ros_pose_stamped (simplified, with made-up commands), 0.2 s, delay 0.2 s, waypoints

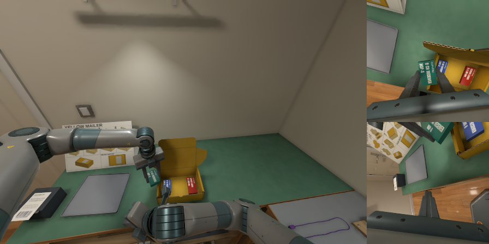R 350 205 121, 26 67 -69, -25 -65 -72, 0. L 542 146 113, -1 0 -100, 48 -88 0, 50. Base. Camera 146 0 684, 85 -2 -52, -2 -100 0
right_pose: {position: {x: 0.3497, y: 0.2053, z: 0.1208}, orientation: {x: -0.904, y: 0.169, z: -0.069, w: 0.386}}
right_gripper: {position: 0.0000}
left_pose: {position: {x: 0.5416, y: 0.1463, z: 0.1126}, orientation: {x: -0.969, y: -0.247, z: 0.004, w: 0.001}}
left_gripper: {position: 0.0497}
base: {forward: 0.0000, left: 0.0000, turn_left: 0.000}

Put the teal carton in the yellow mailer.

right_pose: {position: {x: 0.3496, y: 0.2048, z: 0.1209}, orientation: {x: -0.907, y: 0.169, z: -0.073, w: 0.380}}
left_pose: {position: {x: 0.5564, y: 0.0278, z: 0.1022}, orientation: {x: -0.998, y: -0.068, z: -0.001, w: -0.003}}
left_gripper: {position: 0.0401}
